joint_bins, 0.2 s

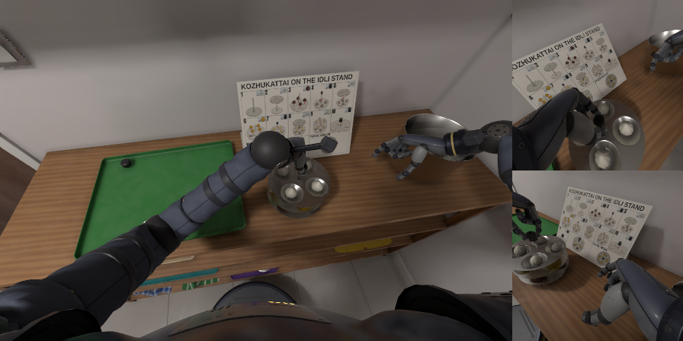R joints 4 65 1 86 106 -71 -22, 463 -419 152, -19 46 -87, 92 39 0, 52, tips 15 1 124, 15 92 126, 6 44 74, -9 40 66, -21 39 60. L joints 37 -1 -55 106 15 -87 60, 453 -158 175, -9 -38 -92, -97 23 0, 9, tips 16 -30 124, 15 -63 125, 7 -45 63, -10 -43 56, -22 -42 51. Torso joints 801. Base. Head -3 55. Camera 122 -5 642, 57 -3 -82, -6 -100 0

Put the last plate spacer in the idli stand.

128 128 128 128 128 128 128 138 128 128 128 128 128 128 128 128 128 128 128 128 128 128 128 127 129 128 127 127 130 128 0 128 128 128 128 128 128 128 128 128 128 128 128 128 128 128 128 128 128 128 128 128
